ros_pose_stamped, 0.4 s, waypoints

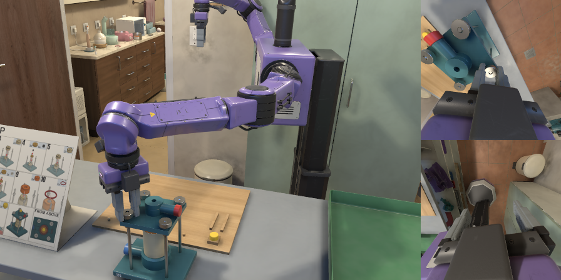R 360 -224 399, 0 0 -100, 0 -100 0, 94. L 446 706 183, 0 0 -100, 81 58 0, 25. Base. Camera 234 1396 676, 4 -91 -41, -100 -6 3
right_pose: {position: {x: 0.3597, y: -0.2244, z: 0.3990}, orientation: {x: 1.000, y: 0.000, z: 0.000, w: 0.000}}
right_gripper: {position: 0.0940}
left_pose: {position: {x: 0.4463, y: 0.7056, z: 0.1827}, orientation: {x: -0.456, y: -0.890, z: 0.000, w: 0.001}}
left_gripper: {position: 0.0252}
base: {forward: 0.0000, left: 0.0000, turn_left: 0.000}

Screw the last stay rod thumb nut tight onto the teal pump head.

right_pose: {position: {x: 0.3599, y: -0.2247, z: 0.3988}, orientation: {x: 1.000, y: 0.000, z: 0.000, w: 0.000}}
left_pose: {position: {x: 0.4464, y: 0.7058, z: 0.1825}, orientation: {x: -0.804, y: -0.595, z: 0.000, w: 0.001}}
left_gripper: {position: 0.0000}
